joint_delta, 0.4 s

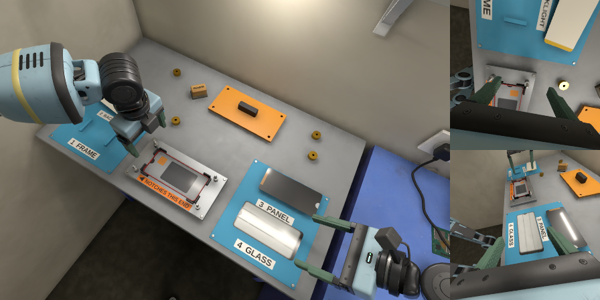R joints 44 9 -29 70 76 -86 99, 459 -10 105, -22 79 -57, 97 26 -1, 88. L joints 31 62 -37 101 61 -80 -52, 382 426 65, 1 0 -100, 98 21 1, 94. Torso joints 499. Base. Camera 276 80 624, 35 30 -89, 70 -71 4

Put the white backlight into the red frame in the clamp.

L516539526338577542285500 B500500500
